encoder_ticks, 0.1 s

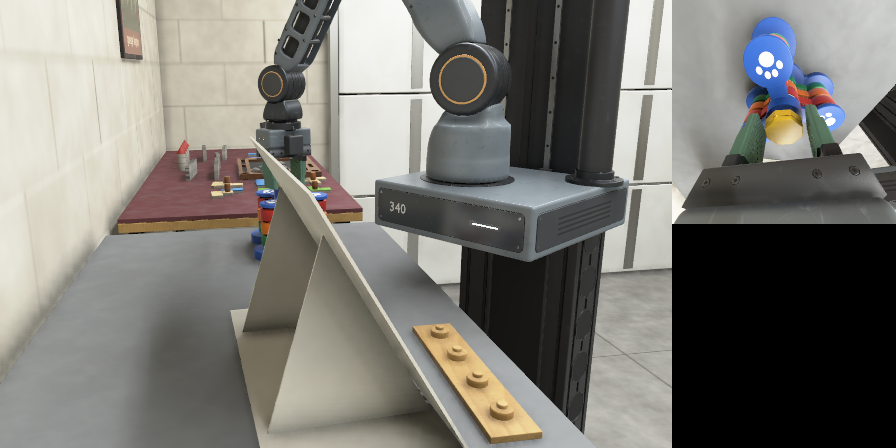R joints 69 25 125 0 29 27, 191 -340 142, 0 0 -100, -99 11 0, 50. Torso joints 594. Base. Camera 924 614 360, -65 -72 -25, -74 68 -1
2832,2338,3471,2051,2383,2357,50,594,0,0,2048

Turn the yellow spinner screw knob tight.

2832,2338,3470,2050,2384,2050,50,594,0,0,2048
